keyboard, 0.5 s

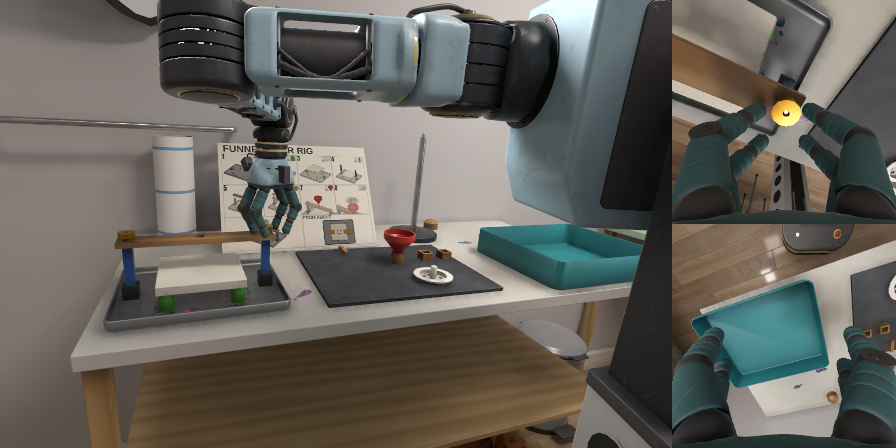R 573 49 847, 0 100 0, -100 0 -3, 112, tips 19 -66 131, 19 66 131, -19 66 131, -19 -66 131. L -117 205 716, 0 100 0, 70 0 71, 34, tips 19 25 131, 19 -25 131, -19 -24 131, -19 24 131. Base. Camera 338, 1 26 97, 100 -6 0

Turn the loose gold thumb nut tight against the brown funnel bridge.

L> d1 w18 q61 x1
